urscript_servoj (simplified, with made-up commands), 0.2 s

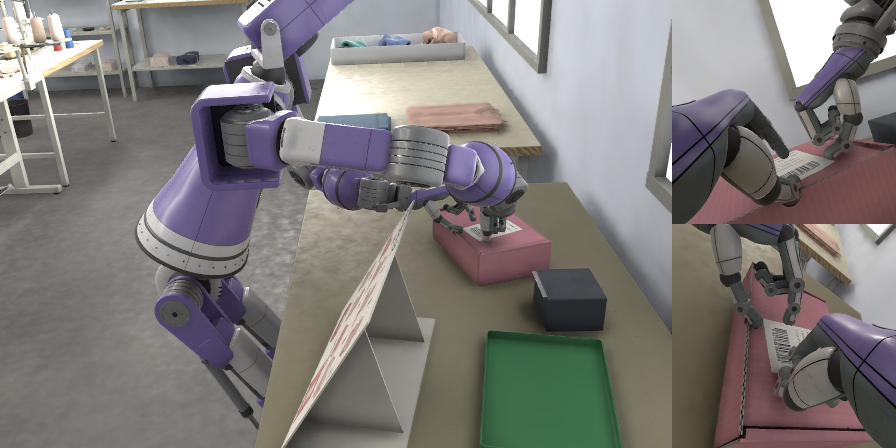R joints 116 27 -118 80 133 -34 -58, 536 -21 875, 1 4 -100, 12 99 4, 0, tips 21 59 109, 21 42 63, 6 40 64, -10 38 59. L joints 35 34 -51 121 -45 -50 90, 492 45 900, 67 -31 -67, -72 -10 -68, 11, tips 16 -29 123, 15 -66 126, 6 -44 74, -10 -40 66. Torso joints 440. Base. Camera 246 -1370 1579, -3 90 -43, 100 1 -5
right: servoj([2.0198, 0.4791, -2.0625, 1.3890, 2.3251, -0.5922, -1.0200])
right: rq_move(255)
right: set_thumb([0.021, 0.059, 0.109])
right: set_index([0.021, 0.042, 0.063])
right: set_middle([0.006, 0.040, 0.064])
right: set_ring([-0.010, 0.038, 0.059])
left: servoj([0.6036, 0.5924, -0.8982, 2.1106, -0.7813, -0.8689, 1.5673])
left: rq_move(225)
left: set_thumb([0.016, -0.029, 0.123])
left: set_index([0.015, -0.066, 0.126])
left: set_middle([0.006, -0.044, 0.074])
left: set_ring([-0.010, -0.040, 0.066])
set_torso([0.440])
set_base([0.000, 0.000, 0.0000])

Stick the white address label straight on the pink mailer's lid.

right: servoj([2.0254, 0.4773, -2.0628, 1.3907, 2.3237, -0.5964, -1.0143])
right: set_thumb([0.023, 0.064, 0.105])
right: set_index([0.021, 0.042, 0.064])
right: set_middle([0.006, 0.039, 0.065])
left: servoj([0.5958, 0.5815, -0.9027, 2.0805, -0.7991, -0.8550, 1.5867])
left: rq_move(141)
left: set_thumb([0.016, 0.002, 0.124])
left: set_index([0.014, -0.067, 0.126])
set_base([0.000, 0.000, -0.0003])
